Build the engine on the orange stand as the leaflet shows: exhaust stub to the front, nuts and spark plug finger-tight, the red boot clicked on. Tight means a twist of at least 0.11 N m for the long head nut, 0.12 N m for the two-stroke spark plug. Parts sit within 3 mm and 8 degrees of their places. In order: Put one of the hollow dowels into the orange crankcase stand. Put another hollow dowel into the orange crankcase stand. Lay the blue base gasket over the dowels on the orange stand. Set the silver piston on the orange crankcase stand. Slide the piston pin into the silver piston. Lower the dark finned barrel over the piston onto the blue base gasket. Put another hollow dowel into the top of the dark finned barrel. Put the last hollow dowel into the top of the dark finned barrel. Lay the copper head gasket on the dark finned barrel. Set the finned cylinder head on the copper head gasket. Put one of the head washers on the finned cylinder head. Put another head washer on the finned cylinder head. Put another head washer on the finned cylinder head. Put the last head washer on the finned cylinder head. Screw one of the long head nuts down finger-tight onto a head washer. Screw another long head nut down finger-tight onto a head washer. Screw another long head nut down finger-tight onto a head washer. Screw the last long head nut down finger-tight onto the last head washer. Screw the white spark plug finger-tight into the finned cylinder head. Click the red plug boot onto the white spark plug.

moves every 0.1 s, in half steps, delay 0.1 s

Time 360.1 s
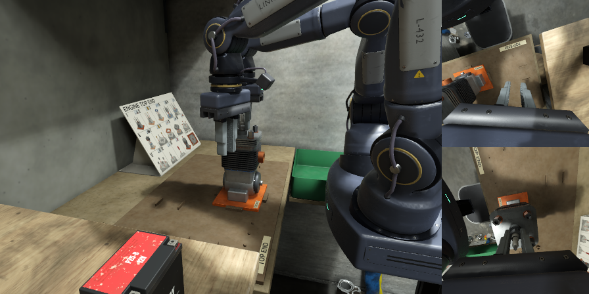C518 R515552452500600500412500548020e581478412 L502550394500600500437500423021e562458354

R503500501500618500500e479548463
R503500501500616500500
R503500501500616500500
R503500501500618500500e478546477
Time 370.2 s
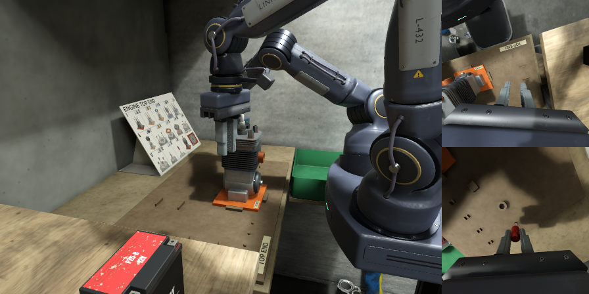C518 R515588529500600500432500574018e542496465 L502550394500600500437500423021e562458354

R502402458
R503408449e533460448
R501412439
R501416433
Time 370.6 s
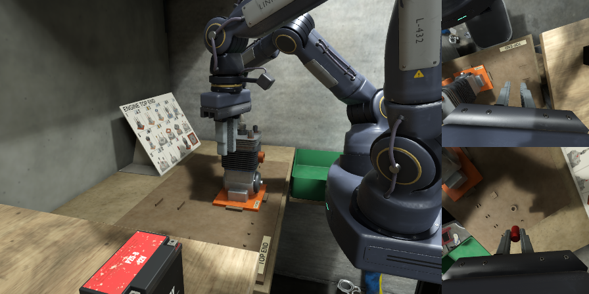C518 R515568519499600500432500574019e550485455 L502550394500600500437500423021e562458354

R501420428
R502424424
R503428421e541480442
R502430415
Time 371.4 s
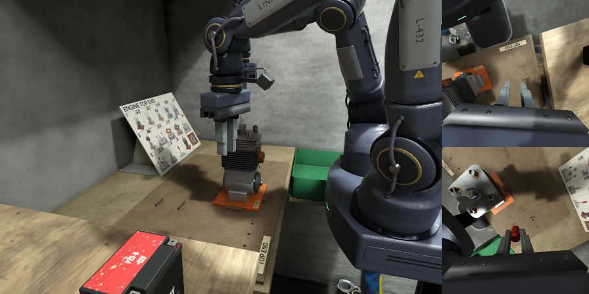C518 R515537484500600500432499574019e570474430 L502550394500600500437500423021e562458354

R501452407e535504453
R501458407e531508455
R503468410e529508460
R502478419
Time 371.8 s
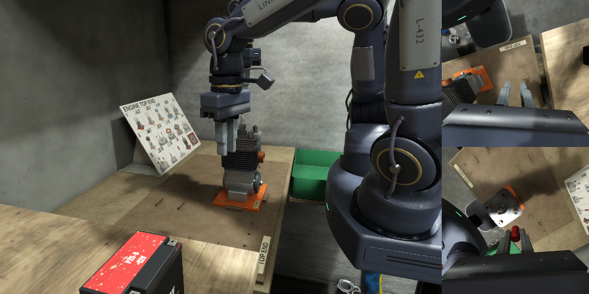C518 R515527463500600500432499574019e579474420 L502550394500600500437500423021e562458354

R503500443
R502520467
R503526486
R503522497
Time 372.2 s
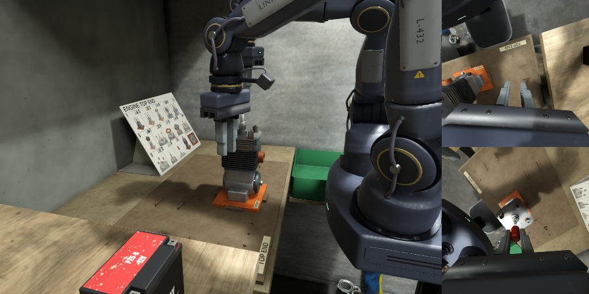C518 R516528452500600500432500574019e584476414 L502550393500600500436500423021e562458354

R503510501
R503504501
hold
R503498501
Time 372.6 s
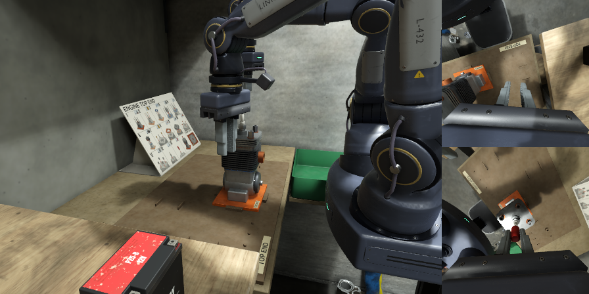C518 R516531452500600500432500574019e584476413 L502550393500600500437500423021e562458354

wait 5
R503500503
hold
hold
hold
R503508501
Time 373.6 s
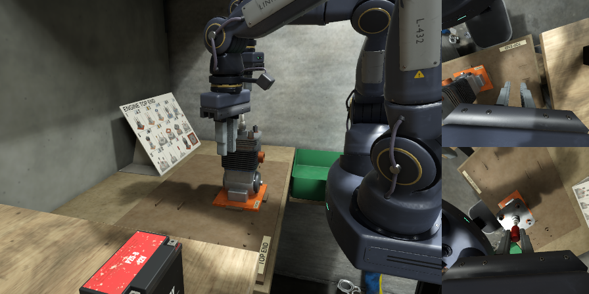C518 R516531452500600500432500574019e584476413 L502550394500600500437500423021e562458354

R501516502502500499500
R501522502
R503524501
R504526500
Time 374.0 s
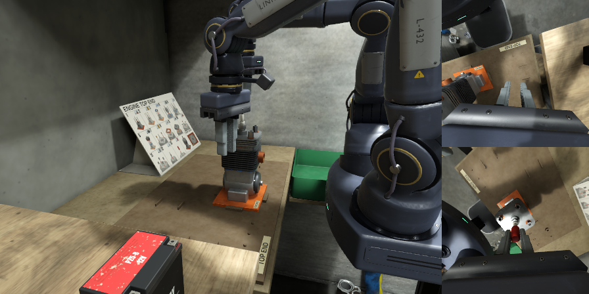C518 R515534453500600501432500574019e583477412 L502550393500600500437500423021e562458354

R503524501
R503524503
R503524503
R503520501
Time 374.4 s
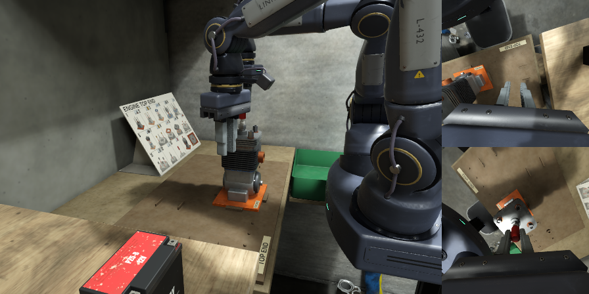C518 R515540452500600501432500573019e582478411 L502550393500600500437500423021e562458354

R503516501
R503516503
R503518503e493510492
hold
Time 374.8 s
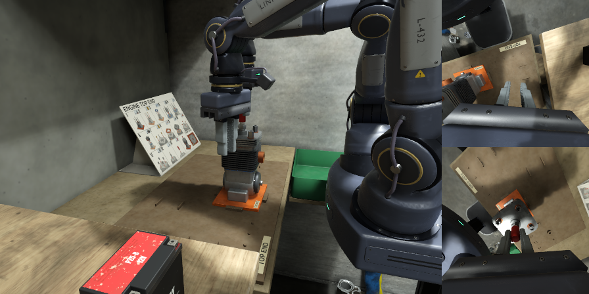C518 R515541452500600501432499573019e582478411 L502550393500600500436500423021e562458354

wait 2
R503514503
R503510503
R503504503
R503498503
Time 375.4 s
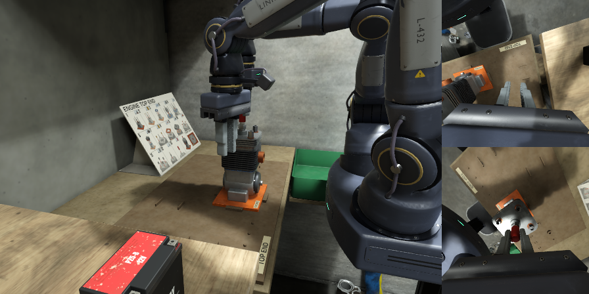C518 R515541452500600500432500574019e582479411 L502550393500600500437500423021e562458354

R503494503
R503492503
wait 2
R503494503
R503498503
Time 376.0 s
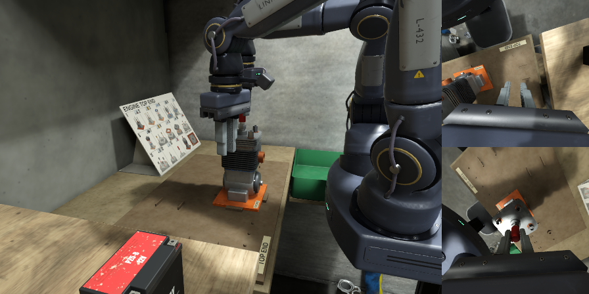C518 R515541452500600500432500574019e582479411 L502550393500600500436500423021e562458354

hold
hold
R503498501500500500514
hold
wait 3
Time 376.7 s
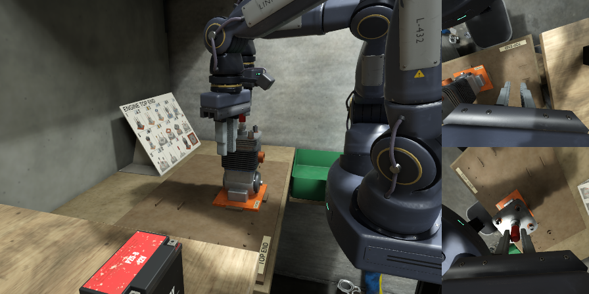C518 R515541452500600500432500574033e582479411 L502550394500600500436500423021e562458354

hold
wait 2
R503486501
R505470502
R505450502
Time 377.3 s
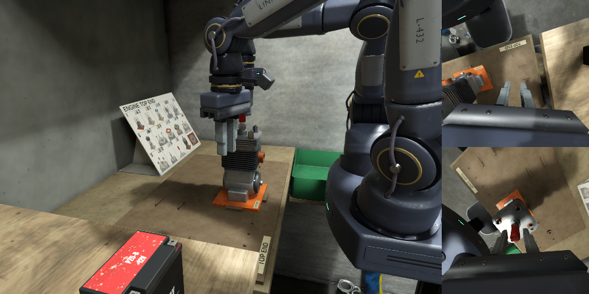C518 R515540452500600501432500573033e582479411 L502550393500600500436500423021e562458354

R507434506500500500515
R525438524
R544450545500500500540e521478520
R562468563500500500540e525478520
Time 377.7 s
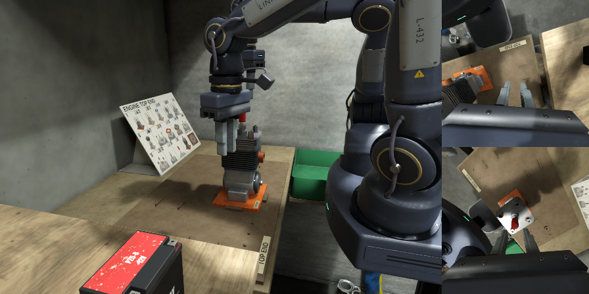C518 R519527456500600501432500574038e586473416 L502550393500600500437500423021e562458354

R570484573500500500540
R574496576499500498540
R574502576499500498536
R566504568
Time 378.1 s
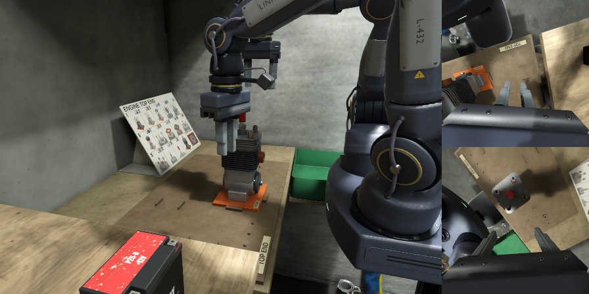C518 R531524470500600500432500573089e592469420 L502550394500600500436500423021e562458354

R555504556
R536502537
R522500521
R513500510
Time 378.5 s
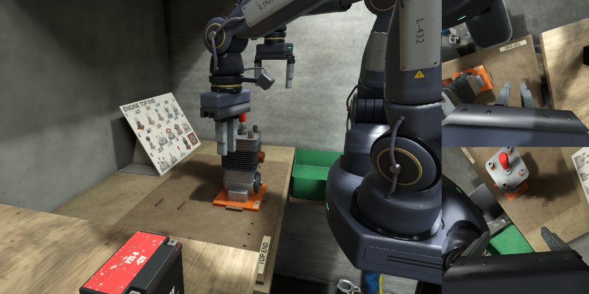C518 R543524482500600500432500574110e596465425 L502550394500600500437500423021e562458354

hold
hold
hold
hold
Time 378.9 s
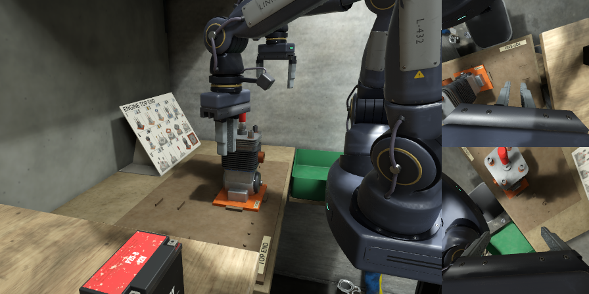C518 R544525483501600500432500574110e596465425 L502550394500600500437500423021e562458354

hold
hold
hold
hold
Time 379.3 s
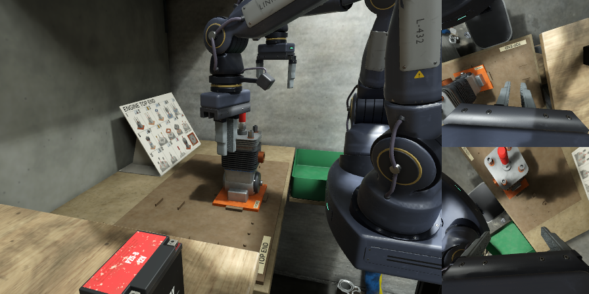C518 R544525483501600500432500574110e596465425 L502550394500600500436500423021e562458354

hold
hold
hold
hold
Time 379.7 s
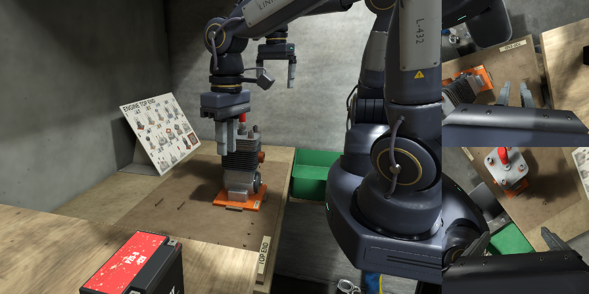C518 R544525483501600500432500574110e596465425 L502550394500600500436500423021e562458354

done
